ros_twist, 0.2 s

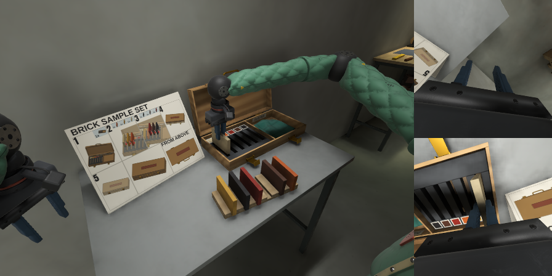R 762 -53 101, 0 0 -100, 13 99 -1, 14. L 651 532 213, 0 0 -100, -46 89 0, 48. Camera 242 434 577, 65 -52 -56, -65 -76 -5

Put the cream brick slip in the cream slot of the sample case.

right_twist: {linear: {x: -0.002, y: -0.001, z: -0.026}, angular: {x: 0.03, y: -0.02, z: 0.04}}
right_gripper: {position: 0.000}
left_twist: {linear: {x: 0.000, y: 0.000, z: 0.000}, angular: {x: 0.00, y: 0.00, z: 0.00}}
left_gripper: {position: 0.048}
